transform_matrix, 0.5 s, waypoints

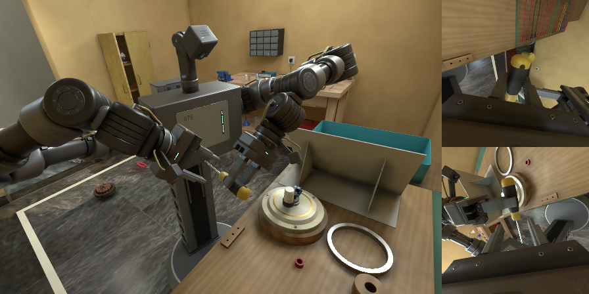R 410 -155 349, 0 71 -71, 0 -71 -71, 50. L 451 -108 303, -6 -70 -71, 0 -71 70, 33. Base. Camera 787 -345 634, -75 46 -48, 56 83 -7
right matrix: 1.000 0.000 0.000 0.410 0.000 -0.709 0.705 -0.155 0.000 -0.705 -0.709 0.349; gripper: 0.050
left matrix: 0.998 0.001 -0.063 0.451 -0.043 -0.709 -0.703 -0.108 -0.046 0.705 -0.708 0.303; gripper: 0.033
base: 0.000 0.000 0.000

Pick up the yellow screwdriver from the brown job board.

right matrix: 1.000 -0.001 0.002 0.411 -0.001 -0.708 0.706 -0.109 0.001 -0.706 -0.708 0.304
left matrix: 0.998 0.002 -0.063 0.451 -0.043 -0.709 -0.704 -0.108 -0.046 0.705 -0.707 0.304; gripper: 0.000
